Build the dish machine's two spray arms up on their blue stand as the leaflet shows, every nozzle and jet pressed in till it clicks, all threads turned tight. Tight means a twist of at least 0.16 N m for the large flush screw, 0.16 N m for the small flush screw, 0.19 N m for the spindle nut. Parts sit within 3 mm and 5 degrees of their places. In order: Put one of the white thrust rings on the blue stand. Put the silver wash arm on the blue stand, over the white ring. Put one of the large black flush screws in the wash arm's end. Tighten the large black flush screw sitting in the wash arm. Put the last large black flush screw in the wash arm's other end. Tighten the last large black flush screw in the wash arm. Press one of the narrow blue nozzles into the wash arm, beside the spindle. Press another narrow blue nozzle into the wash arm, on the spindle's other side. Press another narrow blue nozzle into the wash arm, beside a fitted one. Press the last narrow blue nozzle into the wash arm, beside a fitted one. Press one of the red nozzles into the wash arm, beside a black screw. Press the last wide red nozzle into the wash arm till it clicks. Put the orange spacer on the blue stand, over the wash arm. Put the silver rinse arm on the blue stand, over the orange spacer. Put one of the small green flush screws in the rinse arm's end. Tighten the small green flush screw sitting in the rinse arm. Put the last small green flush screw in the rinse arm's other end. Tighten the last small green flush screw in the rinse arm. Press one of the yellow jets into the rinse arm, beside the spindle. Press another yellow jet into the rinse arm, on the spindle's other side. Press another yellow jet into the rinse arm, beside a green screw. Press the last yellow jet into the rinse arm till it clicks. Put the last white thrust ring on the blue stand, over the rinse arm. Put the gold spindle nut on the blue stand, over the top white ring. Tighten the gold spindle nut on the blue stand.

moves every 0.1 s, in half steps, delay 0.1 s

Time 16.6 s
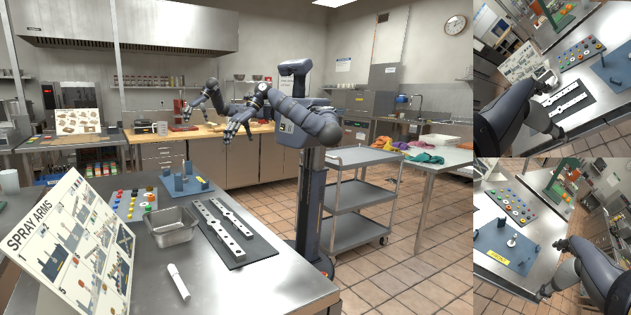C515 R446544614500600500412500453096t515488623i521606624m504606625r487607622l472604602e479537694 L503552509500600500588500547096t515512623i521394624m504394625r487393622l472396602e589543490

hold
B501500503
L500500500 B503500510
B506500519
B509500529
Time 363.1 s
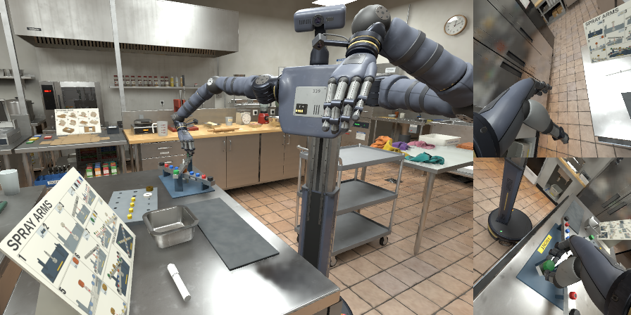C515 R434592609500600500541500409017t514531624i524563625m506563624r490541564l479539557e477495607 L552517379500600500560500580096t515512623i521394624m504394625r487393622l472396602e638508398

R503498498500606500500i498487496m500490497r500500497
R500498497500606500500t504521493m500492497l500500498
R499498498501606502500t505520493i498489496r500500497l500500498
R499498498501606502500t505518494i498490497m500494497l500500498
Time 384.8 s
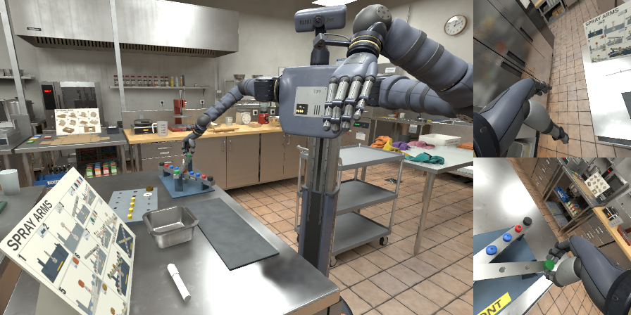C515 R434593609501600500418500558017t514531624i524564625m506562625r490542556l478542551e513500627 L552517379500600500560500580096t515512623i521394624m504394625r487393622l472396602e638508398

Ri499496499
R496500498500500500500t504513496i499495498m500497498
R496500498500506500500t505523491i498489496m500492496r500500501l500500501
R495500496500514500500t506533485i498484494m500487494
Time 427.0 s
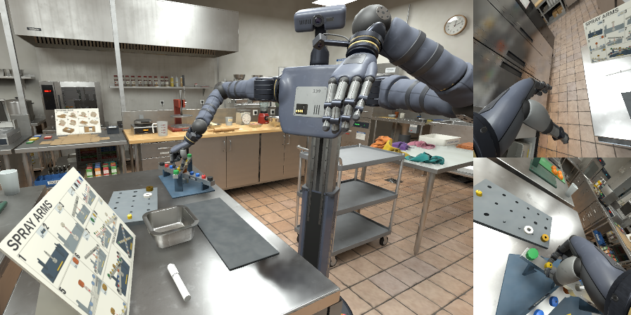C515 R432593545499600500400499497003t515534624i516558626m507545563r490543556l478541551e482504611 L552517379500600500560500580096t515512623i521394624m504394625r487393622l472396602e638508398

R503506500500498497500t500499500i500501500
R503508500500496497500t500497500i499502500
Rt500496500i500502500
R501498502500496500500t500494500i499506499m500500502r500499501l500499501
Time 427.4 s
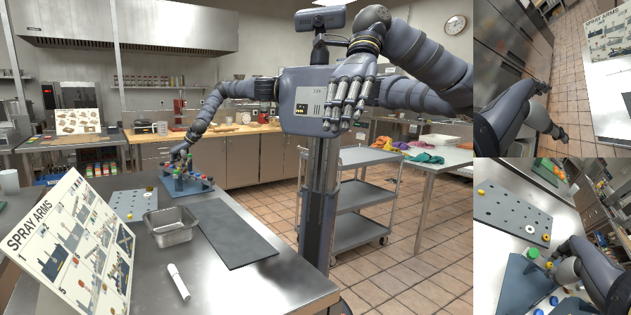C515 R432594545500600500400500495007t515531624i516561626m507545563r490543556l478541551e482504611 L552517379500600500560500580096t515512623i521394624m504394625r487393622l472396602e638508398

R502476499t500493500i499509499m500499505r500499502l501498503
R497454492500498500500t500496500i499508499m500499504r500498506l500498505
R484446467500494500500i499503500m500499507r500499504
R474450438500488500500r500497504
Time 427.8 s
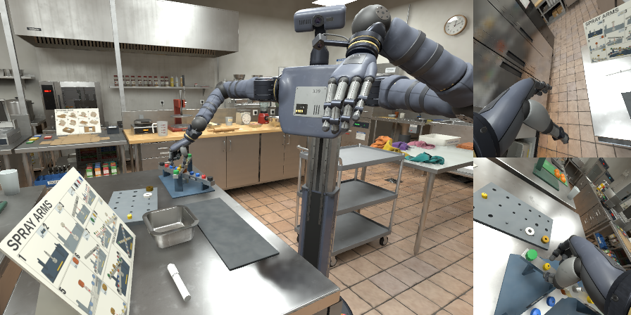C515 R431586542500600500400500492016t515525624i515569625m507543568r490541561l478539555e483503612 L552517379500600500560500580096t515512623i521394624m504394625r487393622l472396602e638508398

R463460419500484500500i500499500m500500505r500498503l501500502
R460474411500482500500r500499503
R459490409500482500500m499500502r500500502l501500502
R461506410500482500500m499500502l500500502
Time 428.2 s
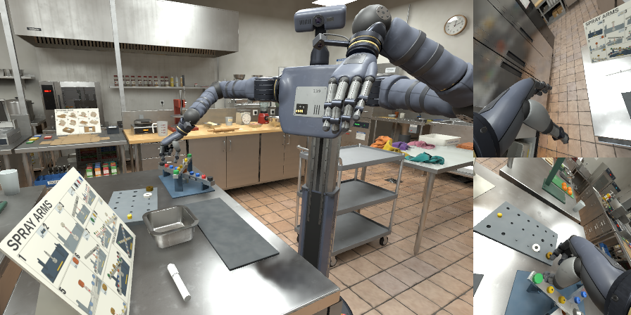C515 R424580525500600500402500481016t515525624i515568625m507543573r490539564l479539557e471504601 L552517379500600500560500580096t515512623i521394624m504394625r487393622l472396602e638508398

R464526413500484500500r500501501
R463540416500484500500r500501501l500500502
R464548418500484500500r500501501
R464552420498486501500r500500501e455506414
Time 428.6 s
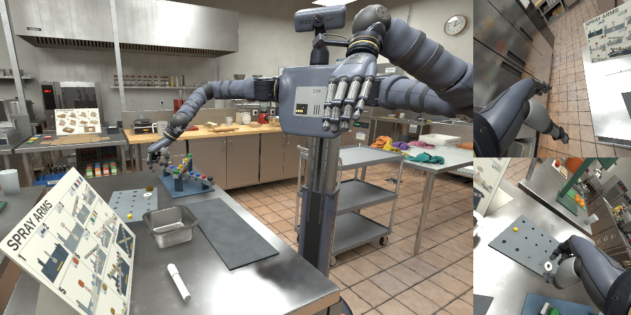C515 R417586506501600501405501468015t515525624i515569625m506543574r490540565l479539559e459505583 L552517379500600500560500580096t515512623i521394624m504394625r487393622l472396602e638508398

R465554422498486501500r500500501
R465550422498484501500
R468552422500486500500
R467550425500486503500
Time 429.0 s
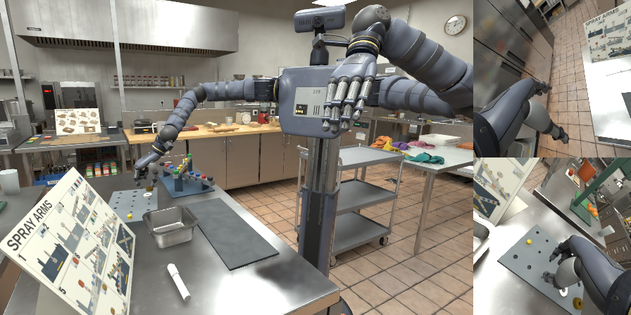C515 R410598488501600500410501457015t515525624i515569625m506543574r490540566l479539560e453509562 L552517379500600500560500580096t515512623i521394624m504394625r487393622l472396602e638508398

R471544437500488503500
R478534452498492501500
R489518474498496501500
R495504493
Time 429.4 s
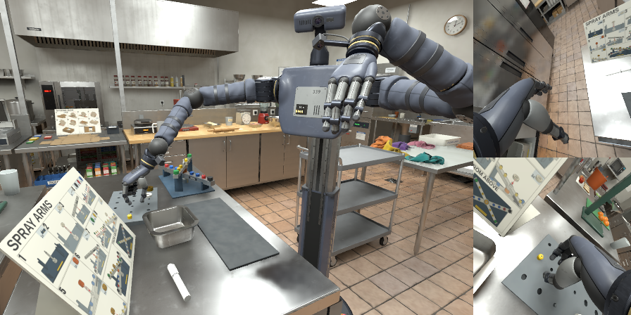C515 R405607475501600500413501450015t515525624i515569625m506543574r490540566l479539560e452514549 L552517379500600500560500580096t515512623i521394624m504394625r487393622l472396602e638508398

hold
R500498503500500500500
hold
hold
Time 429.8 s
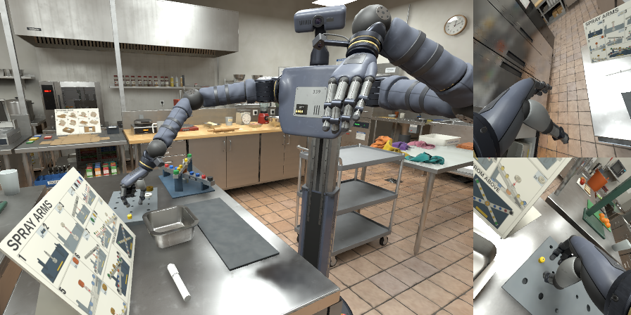C515 R404606475501600500413501450015t515525624i515569625m506543574r490540566l479539560e452514549 L552517379500600500560500580096t515512623i521394624m504394625r487393622l472396602e638508398

hold
hold
R491510491
R485522481e500508458
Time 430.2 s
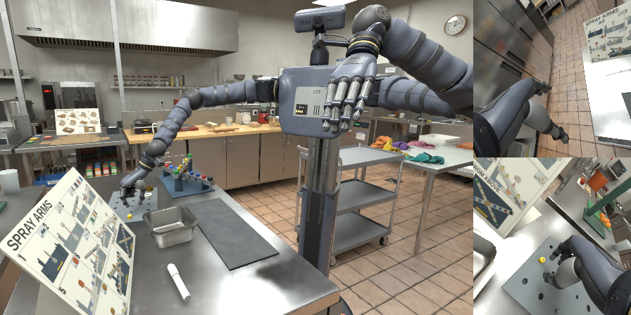C515 R404607474501600500413500450015t515525624i515569625m506543574r490540566l479539560e452514547 L552517379500600500560500580096t515512623i521394624m504394625r487393622l472396602e638508398

R482532478e503516456
R485532481
R493534490
R498526497
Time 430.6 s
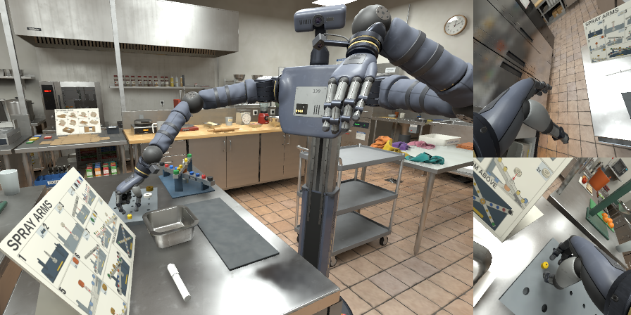C515 R401614470501600500413501450015t515525624i515569625m506543574r490540566l479539560e453518539 L552517379500600500560500580096t515512623i521394624m504394625r487393622l472396602e638508398

R501516502
hold
hold
hold
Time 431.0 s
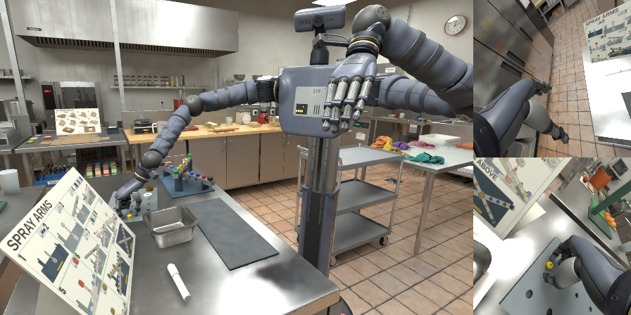C515 R401616470501600500413500450015t515525624i515569625m506543574r490540566l479539560e454520538 L552517379500600500560500580096t515512623i521394624m504394625r487393622l472396602e638508398

Rt500504500i500497500
R498498501
Rt500504500i500496500
Rt500504500i500496500
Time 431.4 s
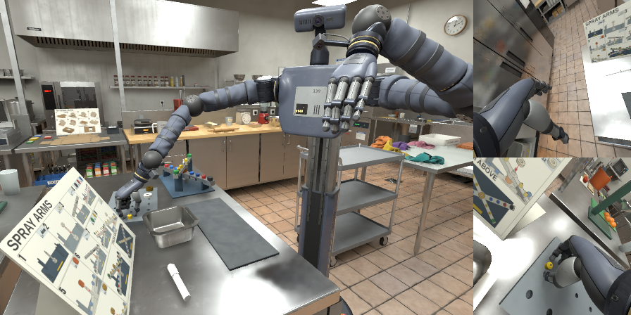C515 R401616470500600500413500450010t515529624i515566625m506543574r490540566l479539560e454520538 L552517379500600500560500580096t515512623i521394624m504394625r487393622l472396602e638508398

Ri500496500
Rt500503500i500496500
Rt500504500i500496500
Ri500496500
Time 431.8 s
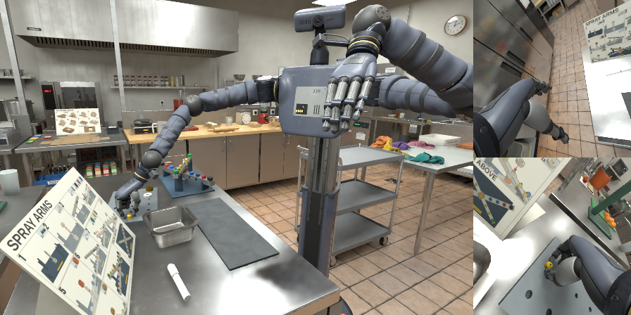C515 R401616470500600500413500450005t515533624i515562625m506543574r490540566l479539560e454520538 L552517379500600500560500580096t515512623i521394624m504394625r487393622l472396602e638508398

Rt500501500i500496500
Rt500502499i500497499l500500499
Rt501508497i501492497m500500498r500501498l500500498
Rt501514495i502488495m501500497r500500497l501500497
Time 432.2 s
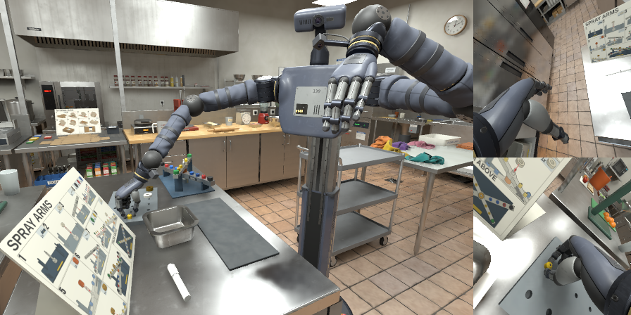C515 R401616470500600500413500450003t515533624i516560625m506543573r490540565l478539559e454520538 L552517379500600500560500580096t515512623i521394624m504394625r487393622l472396602e638508398

Rt501514496i502488496
Rm500500497r500500497l501501497
Rm500500497r500500497
Rm500500497l500500498
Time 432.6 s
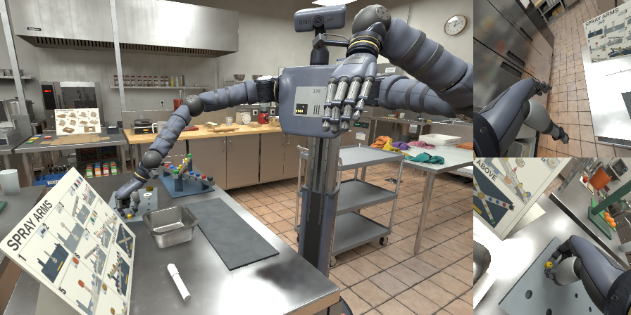C515 R401616470500600500413500450002t515534624i516560625m506543570r490540562l479540556e454520538 L552517379500600500560500580096t515512623i521394624m504394625r487393622l472396602e638508398

Rm500500497r500500497l500500498
R501484502
R503458505t502512496m500500497r500500497l500501498
R507440524500506500500
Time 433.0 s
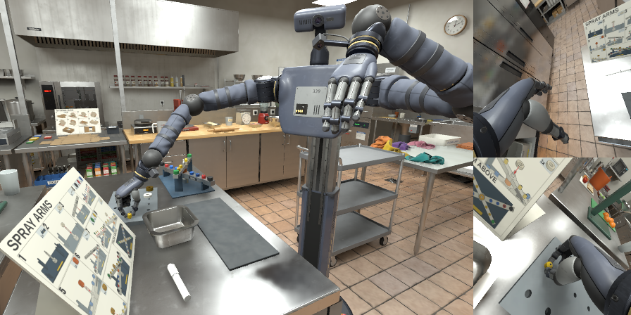C515 R401612471500600500413500450002t515534624i516560625m507544567r491540559l479540554e453517541 L552517379500600500560500580096t515512623i521394624m504394625r487393622l472396602e638508398

R517436556500514500500m500500497r499501498l500501498
R525438580500520500500e501456592
R527442591500522500500e510458598
R528444593500524497500m500501498r500501499l500501499
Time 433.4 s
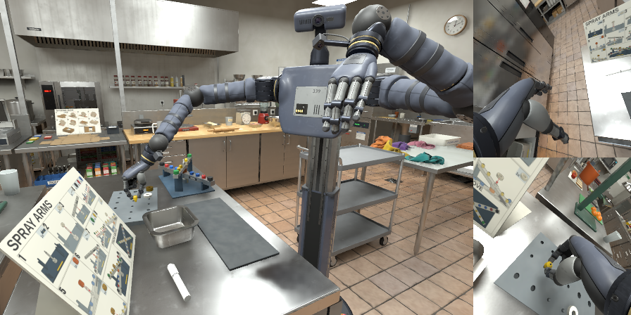C515 R406597489500600500406500465002t515534624i516560625m507544564r490541557l478541552e453508560 L552517379500600500560500580096t515512623i521394624m504394625r487393622l472396602e638508398

R530446591500524497500
R531450593502524499500
R532460598502524499500r500502499
R531472603502526499500
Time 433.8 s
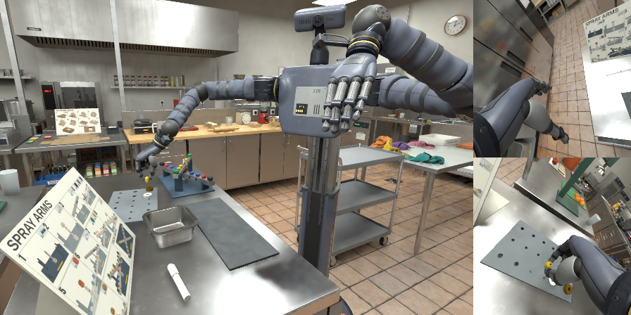C515 R412587510500600500402500482003t515534624i516560625m507545563r490542556l478542551e459505581 L552517379500600500560500580096t515512623i521394624m504394625r487393622l472396602e638508398

R526482607500526500500
R518490609500526500500
R512496611502528499500
R509500611500528497500e555500561
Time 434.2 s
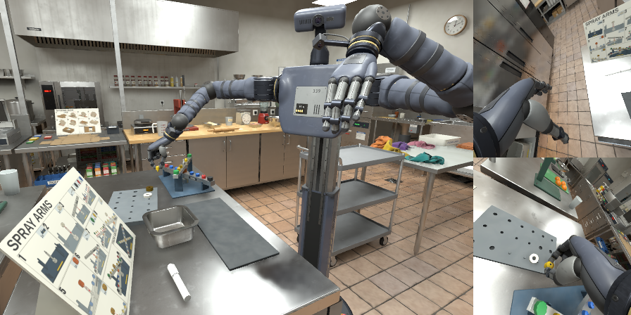C515 R414585531500600500400500500003t515534624i516560625m507545563r490543556l478542551e469503599 L552517379500600500560500580096t515512623i521394624m504394625r487393622l472396602e638508398

R504500610500528497500e559508556
R504500610502526499500e557504553
R508500609500526500500
R514500610500528500500
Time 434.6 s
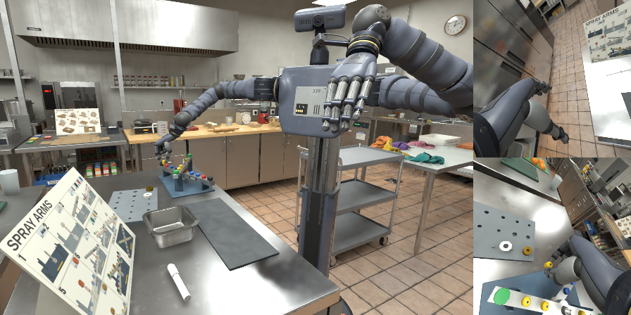C515 R415585555501600500402501521003t515534624i516560625m507545563r490543556l478542551e482504611 L552517379500600500560500580096t515512623i521394624m504394625r487393622l472396602e638508398

R520500608500528500500
R528500607503526500500e564496539
R538498603503526500500e571498538
R550498597500528500500e573496534
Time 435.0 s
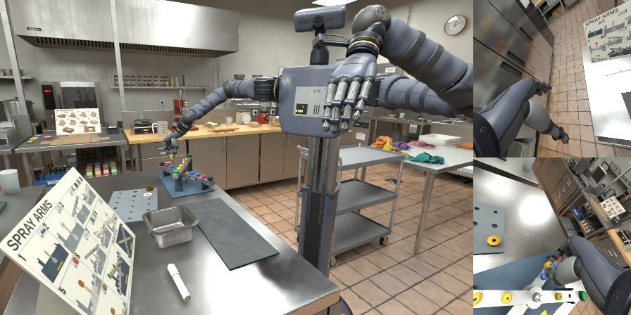C515 R420585579500600500409500540003t515534624i516560625m507545563r490543556l478542551e496503620 L552517379500600500560500580096t515512623i521394624m504394625r487393622l472396602e638508398

R562500586500528500500e576492532
R568500570500524500500e570492524
R564500553502520499500e561492518
R546500534502514499500
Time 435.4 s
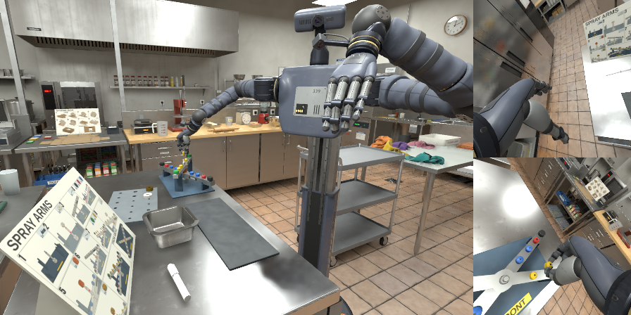C515 R433585595500600500418500557003t515534624i516560625m507545563r490543556l478542551e511501626 L552517379500600500560500580096t515512623i521394624m504394625r487393622l472396602e638508398

R519500513
hold
hold
hold
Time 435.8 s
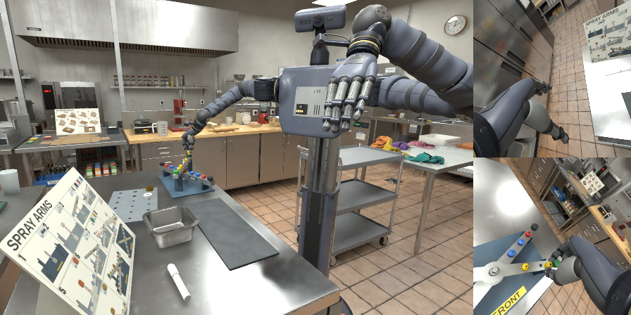C515 R435585597500600500419500559003t515534624i516560625m507545563r490543556l478542551e513501627 L552517379500600500560500580096t515512623i521394624m504394625r487393622l472396602e638508398

R501500502
hold
R500504500
R496508501
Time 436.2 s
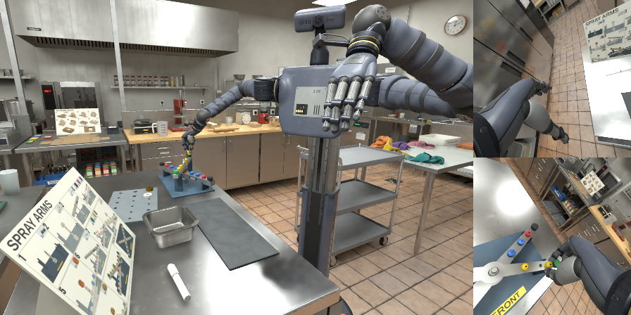C515 R436585597501600500419500559003t515534624i516560625m507545563r490543556l478542551e513501627 L552517379500600500560500580096t515512623i521394624m504394625r487393622l472396602e638508398

R493510500
R493510500
R496510501
R498510501
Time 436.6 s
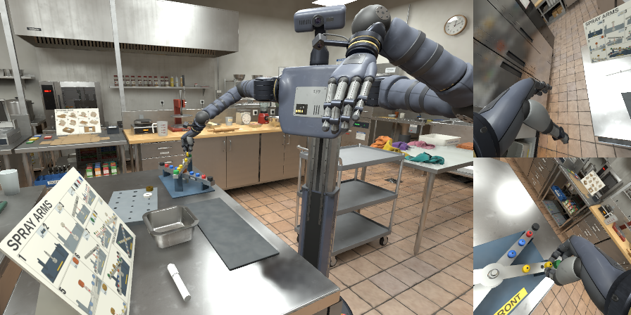C515 R434588597501600500419500559003t515534624i516560625m507545563r490543556l478542551e511502627 L552517379500600500560500580096t515512623i521394624m504394625r487393622l472396602e638508398

R498510501
R497510500
R499510498
R500512500
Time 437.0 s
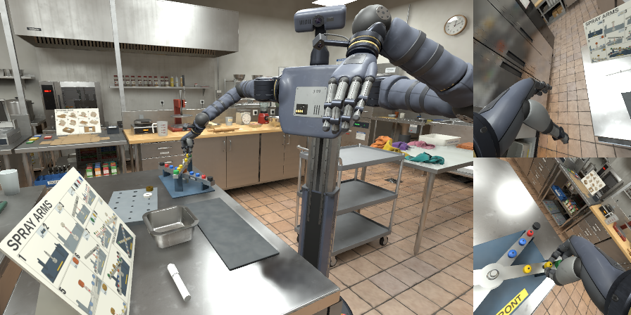C515 R434590597501600500419500559003t515534624i516560625m507545563r490543556l478542551e510503626 L552517379500600500560500580096t515512623i521394624m504394625r487393622l472396602e638508398

R500512500
R500510500
hold
hold
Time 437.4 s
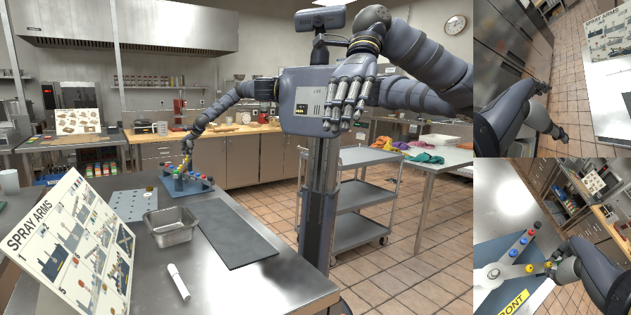C515 R434591597500600500419500559003t515535624i516560625m507545563r490543556l478542551e509503626 L552517379500600500560500580096t515512623i521394624m504394625r487393622l472396602e638508398

R501504502
hold
Rt502515495i503484494
R501506502t503522491i505477490
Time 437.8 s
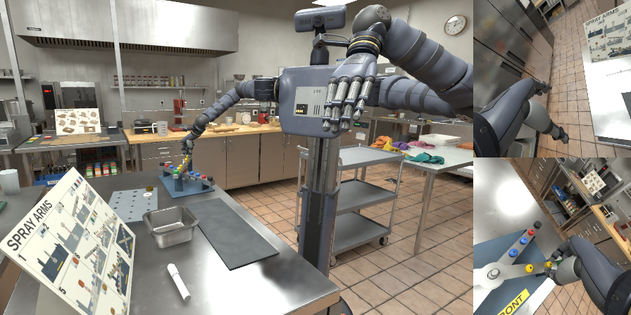C515 R434591597500600500419500559003t515535624i516560625m507545563r490543556l478542551e510503626 L552517379500600500560500580096t515512623i521394624m504394625r487393622l472396602e638508398

R501508502t503523490i505476489
R500510500t503524490i505475489
R500514500
R501518502
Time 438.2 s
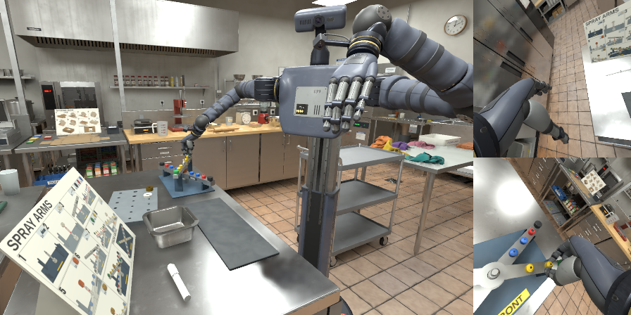C515 R434592597500600501419500559002t515535623i516559625m507545563r490543556l478542551e509504626 L553517379500600500560500580096t515512623i521394624m504394625r487393622l472396602e638508398

R501520502
R501522502
R500522500
R500526500
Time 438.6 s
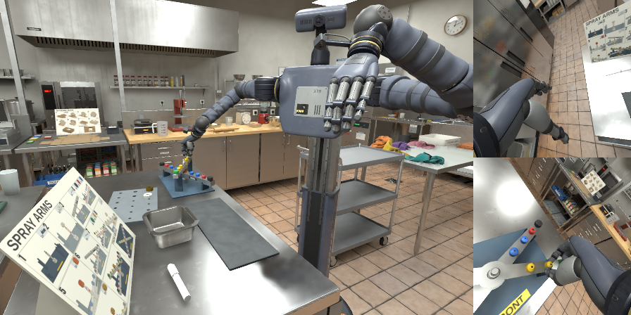C515 R434593597499600501419499559002t515535623i516559625m507545563r490543556l478542551e508504626 L553517379500600500560500580096t515512623i521394624m504394625r487393622l472396602e638508398

R501530502
R495504503499500498500
R497504502
hold
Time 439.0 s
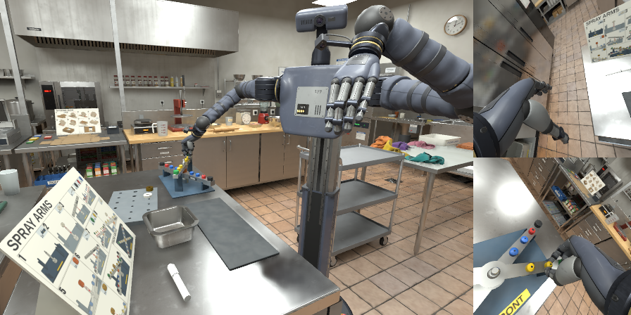C515 R433593597500600501419499559002t515535623i516559625m507545563r490543556l478542551e509504626 L552517379500600500560500580096t515512623i521394624m504394625r487393622l472396602e638508398

hold
hold
hold
R498502501
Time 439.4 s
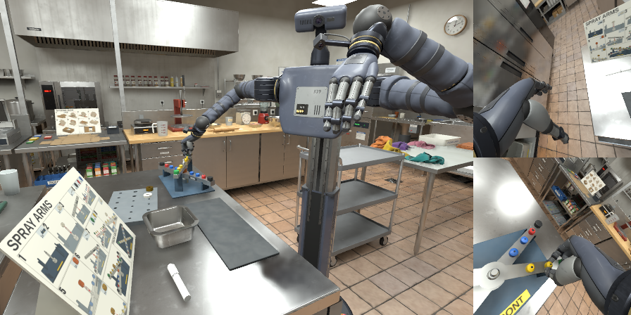C515 R434593597499600501419499559002t515535623i516559625m507545563r490543556l478542551e509504626 L553517379500600500560500580096t515512623i521394624m504394625r487393622l472396602e638508398

Rt503525490i504476490
hold
hold
hold
